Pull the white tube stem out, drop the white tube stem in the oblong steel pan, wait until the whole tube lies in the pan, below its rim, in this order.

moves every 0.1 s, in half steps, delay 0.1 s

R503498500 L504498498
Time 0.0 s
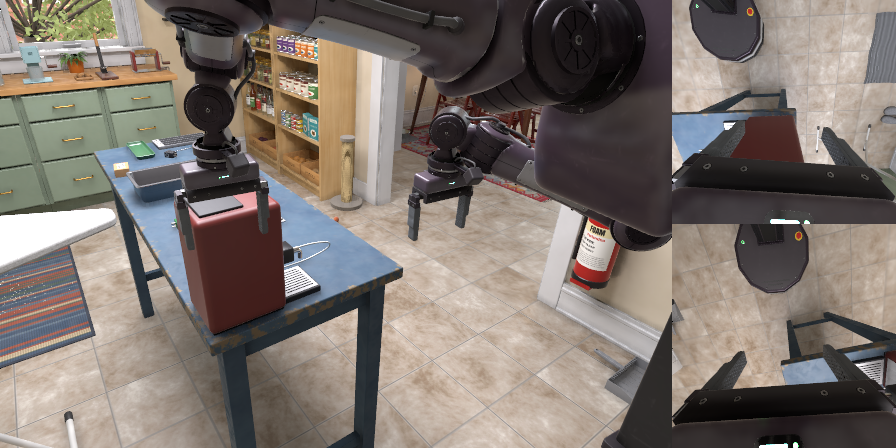C528 R553610452500600500411500453110e633586424 L457590408500600500411500454110e480493343

B501498503
B505492511
B510483523
B514475534
B518467543
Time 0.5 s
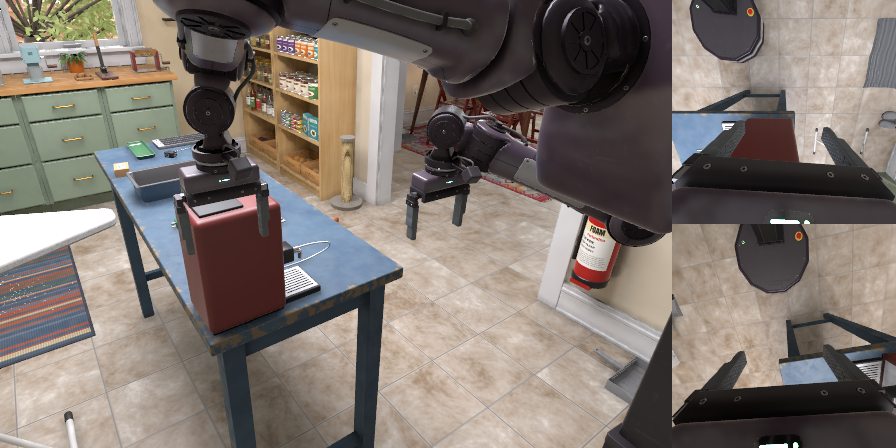C528 R551610455501600500415500448110e634586432 L459590405500600500415500448110e486493342

B523461552
B527456560
R501500498 B530452567
B532448572
B534446575
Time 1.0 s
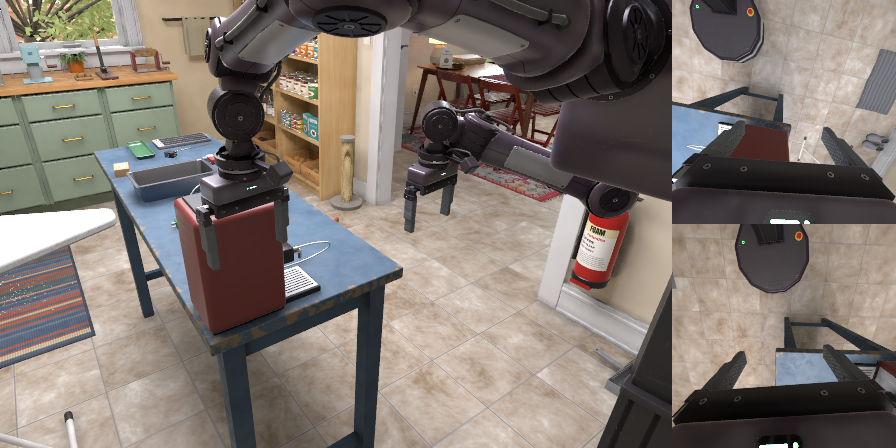C528 R549610465500600500428500431110e634586456 L469590396500600500427500431110e506493340

B534445576
B534445576
B533447574
B532449571
B529453565
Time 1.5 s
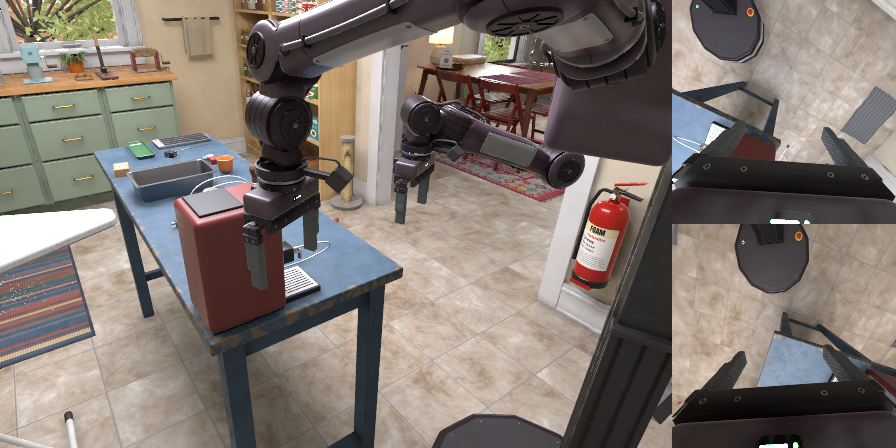C528 R542610476500600500451500413110e626586492 L485590388500600500450500413110e536493344

B526457559
B522463551
B518469542
B514476532
B509484521
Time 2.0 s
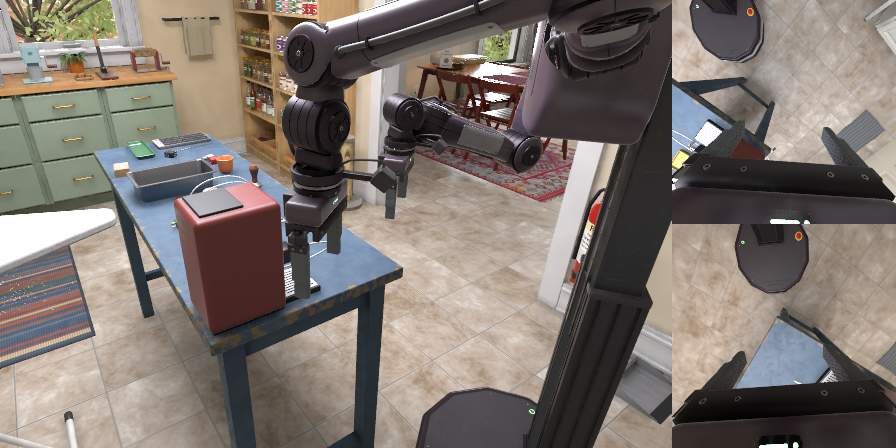C528 R534610483501600500469500405110e612586517 L496590385500600500469500405110e557494353

B504493510
B501497504
B500494507
B501488515
B503482522
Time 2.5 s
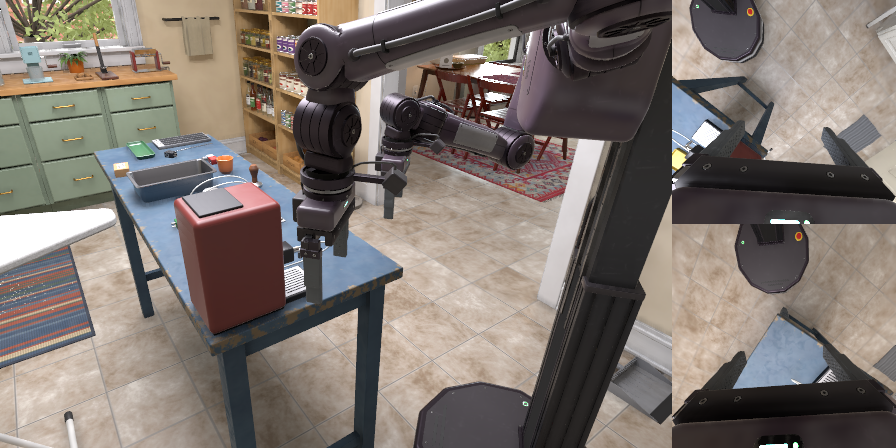C528 R533610482501600500474501403110e609586523 L500590382500600501474501403110e564494356

B504476528
B504471534
B505466541
B506462548
B507458553
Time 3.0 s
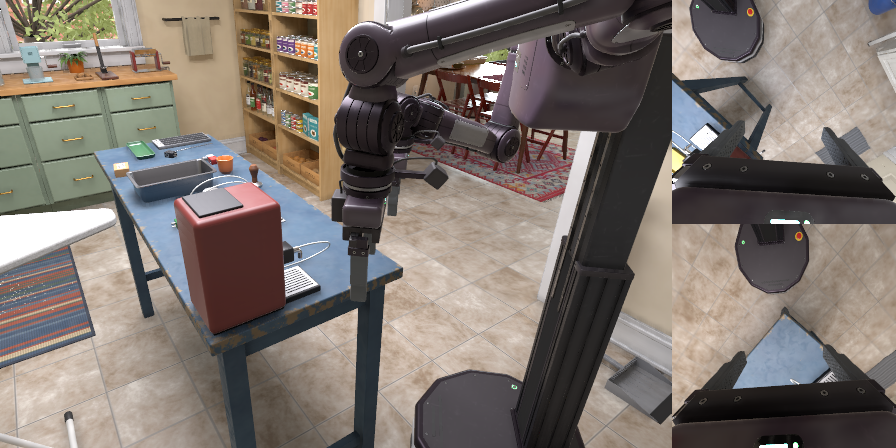C528 R534610487501600500486500401110e605586534 L514590384500600500486500401110e577493363

B508453558
B509449562
B510446567
B510443570
B511440574
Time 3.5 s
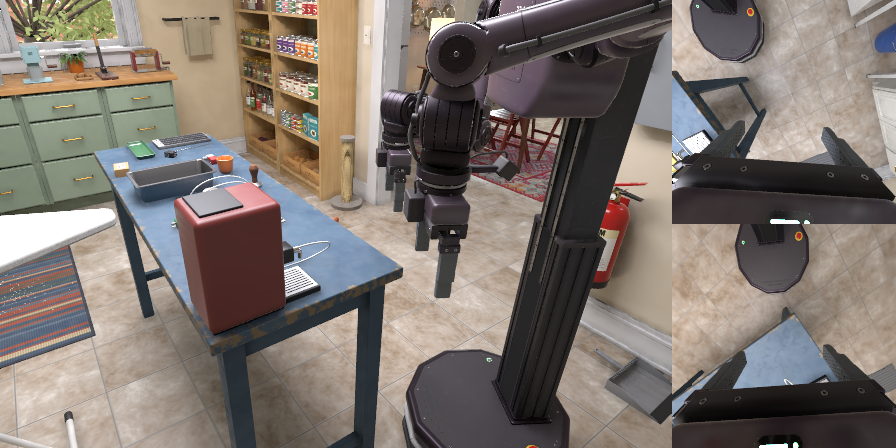C528 R534610493500600500510500401110e592586554 L539590388500600500510500400110e605493382

B512438577
B512436579
B512435580
B513434581
B513433582
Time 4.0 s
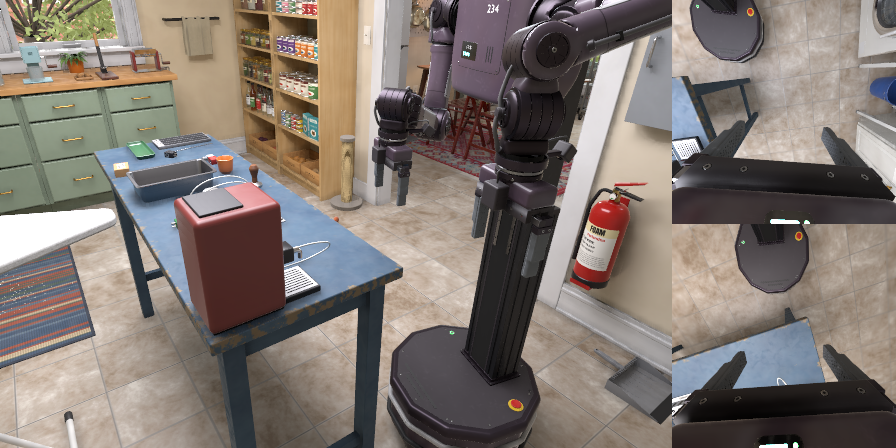C528 R532610501500600500542500409110e564586580 L571590403500600500542500409110e637493423

B513434582
B513435581
B512436579
B512437577
B512439575
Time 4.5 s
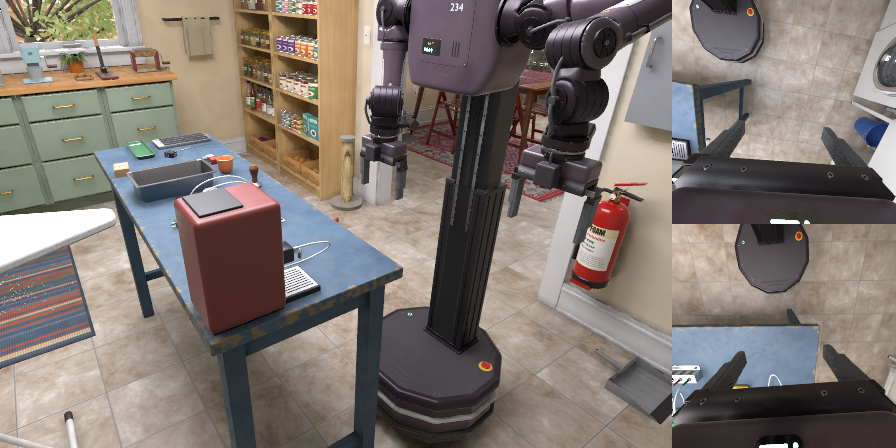C528 R527610507500600500566500425110e539586590 L593590424500600500566500425110e649493457

B511441572
B510444569
B509448565
B508452560
B507456554
